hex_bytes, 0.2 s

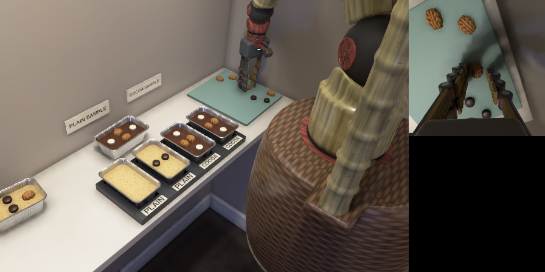R 213 760 1230, 0 100 1, 87 0 49, 35. Base. Camera 796, 4 64 77, 100 -7 0

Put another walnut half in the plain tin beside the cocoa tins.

7F97FE80F8047F3801BC7800800800
